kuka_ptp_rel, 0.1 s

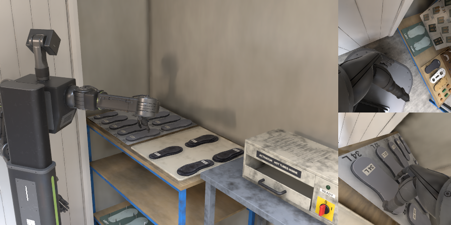R joints 87 93 -107 115 102 -37 -48, 416 -366 895, 15 -9 -98, 56 83 0, 43, tips 13 0 102, 13 75 103, 5 36 62, -8 34 56, -18 33 50. L joints -22 3 -25 55 63 -13 30, 155 11 470, -3 -88 -48, -53 -39 75, 81, tips 13 10 103, 18 -89 104, 3 -90 105, -10 -90 102, -24 -88 86. Torso joints 714. Base. Camera -1529 -1186 1804, 88 31 -36, 33 -94 0

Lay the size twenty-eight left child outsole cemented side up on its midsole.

R: PTP_REL {A1 1.33, A2 3.17, A3 -1.05, A4 -0.60, A5 2.67, A6 -1.84, A7 -4.79}
R: GRIP(39.6)
R: SET_thumb({thumb_x 0.1, thumb_y 1.1, thumb_z -0.2})
R: SET_index({index_x 0.2, index_y -2.1, index_z -1.6})
L: PTP_REL {A1 -0.05, A2 -0.01, A3 0.06, A4 0.09, A5 -0.16, A6 -0.05, A7 0.11}
